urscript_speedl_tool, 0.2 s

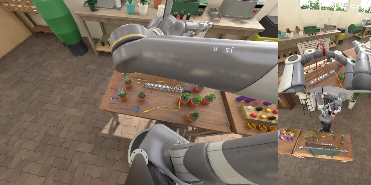R 149 187 392, 59 19 78, 80 2 -60, 6, tips 0 -18 159, 30 94 176, 0 12 160, -30 95 176. Base. Head 35 61. Camera 857, 0 87 49, 100 0 0

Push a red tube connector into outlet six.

speedl(in_tool([0.000, 0.000, 0.000, 0.00, 0.00, 0.00]), a=5)
rq_move(255)
set_thumb([0.000, 0.000, 0.000])
set_index([0.000, 0.000, 0.000])
set_middle([0.000, 0.000, 0.000])
set_ring([0.000, 0.000, 0.000])
set_base([0.000, 0.000, 0.00])
set_head([0.00, 0.00])
